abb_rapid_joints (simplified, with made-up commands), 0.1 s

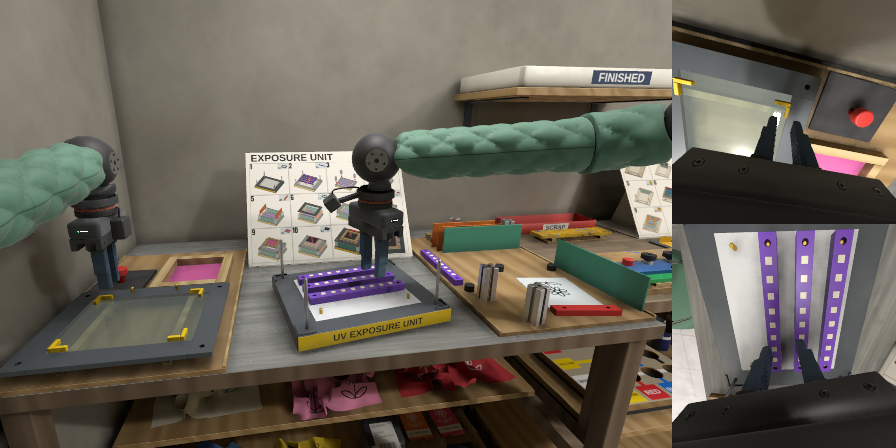R joints 47 48 -67 103 61 -85 -37, 717 -265 77, 0 0 -100, 100 -6 0, 34. L joints 47 15 -40 64 37 -96 92, 948 163 74, 0 1 -100, 91 -41 0, 20. Torso joints 828. Base. Camera 213 161 353, 80 -54 -28, -56 -83 0
T_ROB_R: MoveAbsJ [47.0,48.3,-66.7,103.1,60.5,-85.5,-36.7], v10, fine, tool0;
T_ROB_R: g_MoveTo 33.9;
T_ROB_L: MoveAbsJ [47.5,15.1,-39.6,63.6,36.9,-96.3,91.6], v10, fine, tool0;
T_ROB_L: g_MoveTo 20.2;
Set_torso [828.3];
Set_base [0.0,0.0,0.0];

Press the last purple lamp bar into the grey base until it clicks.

T_ROB_R: MoveAbsJ [48.1,52.5,-67.7,101.6,63.2,-82.5,-57.7], v400, fine, tool0;
Set_base [0.1,0.1,0.0];
